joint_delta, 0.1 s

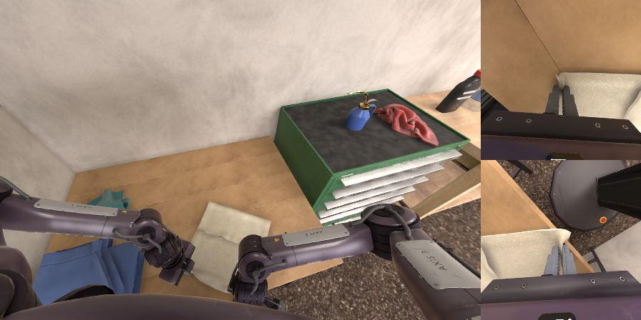R joints 56 12 -111 110 -68 -43 104, 198 21 795, 2 10 -100, -98 17 -1, 5. L joints 65 64 -120 124 -43 -31 36, 236 206 796, -2 -11 -99, 98 -18 1, 5. Torso joints 800. Base. Head 9 49. Camera 131 13 1508, 65 10 -75, 15 -99 0

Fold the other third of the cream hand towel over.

R504502507505490507505495 L506503505504486508511495 B500500500
